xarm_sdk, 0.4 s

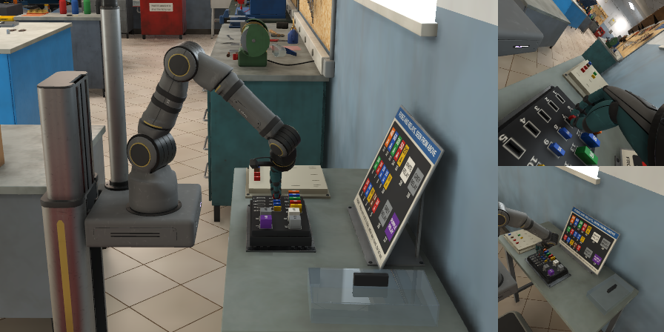R 392 16 43, 1 5 -100, -1 100 5, 0, tips 13 33 105, 21 46 105, 5 46 105. Base. Camera 314 -1685 681, 0 95 -31, 100 0 1
arm.set_servo_cartesian([391.5, 16.1, 43.3, 176.9, 0.7, -179.5])
arm.set_gripper_position(3)
arm.move_thumb(12.8, 33.5, 104.7)
arm.move_index(20.7, 46.5, 105.1)
arm.move_middle(5.1, 46.2, 105.4)
base.move(0.0, 0.0, 0.0)

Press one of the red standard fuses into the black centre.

arm.set_servo_cartesian([391.6, 15.4, 38.2, 176.9, 0.7, -179.5])
arm.set_gripper_position(0)
arm.move_thumb(14.4, 47.2, 99.5)
arm.move_index(19.1, 40.9, 103.0)
arm.move_middle(4.6, 38.8, 101.7)
